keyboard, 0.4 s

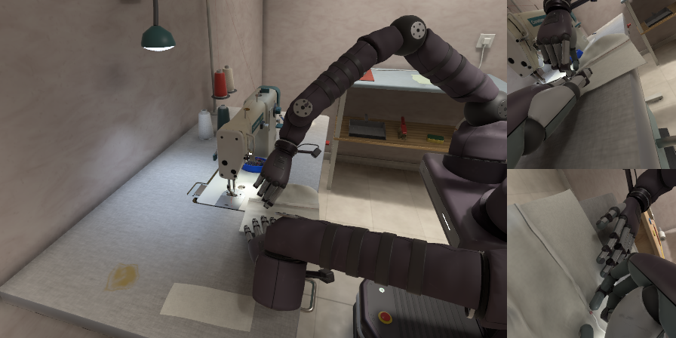R 34 501 663, -40 92 5, -14 -1 -99, 7, tips 16 25 122, 16 59 122, 7 34 79, -9 32 70, -22 32 62. L 48 550 466, 2 95 31, 10 30 -95, 32, tips 61 -118 82, 27 -159 110, 4 -170 116, -19 -162 111, -42 -136 96. Camera 1261, 0 51 86, 100 0 0

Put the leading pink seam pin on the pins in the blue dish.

R> r10 s2 L> x14
